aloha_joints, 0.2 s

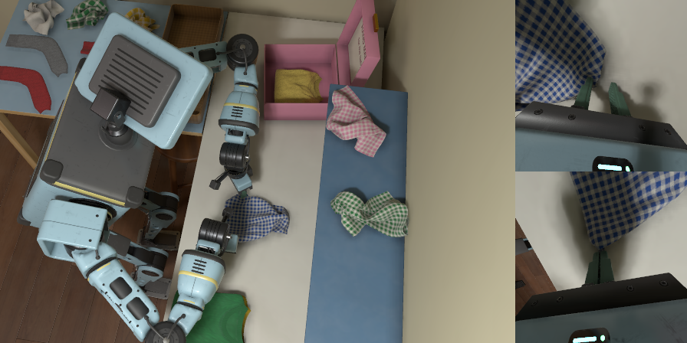R joints 108 46 -91 129 78 -81 -7, 386 -147 816, 0 11 -99, 100 0 0, 1. L joints 122 26 -109 118 78 -69 -51, 414 64 796, 7 -7 -99, -57 81 -10, 30. Torso joints 366. Base. Camera 578 -639 2399, -7 43 -90, 99 13 -1
[2.126, 0.458, -1.908, 2.060, 1.358, -1.202, -0.883, 0.27, 1.880, 0.804, -1.591, 2.243, 1.355, -1.417, -0.122, 0.01, 0.366, 0.000, 0.000, 0.000]

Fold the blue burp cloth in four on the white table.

[2.117, 0.457, -1.913, 2.055, 1.349, -1.197, -0.883, 0.27, 1.880, 0.803, -1.591, 2.242, 1.356, -1.417, -0.123, 0.00, 0.366, 0.000, 0.000, 0.000]
